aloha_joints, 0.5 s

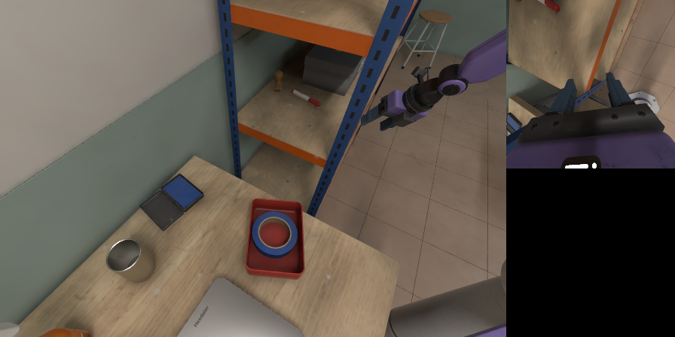R joints 31 -48 23 129 -38 -1 -106, 489 54 115, 46 16 -88, -24 -93 -29, 56. Camera 53 523 572, 60 -14 -79, -23 -97 0
[0.533, -0.843, 0.405, 2.248, -0.662, -0.017, -1.849, 0.60]

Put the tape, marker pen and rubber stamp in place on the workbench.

[0.736, -0.957, 0.724, 1.912, -0.650, -0.260, -2.292, 0.60]
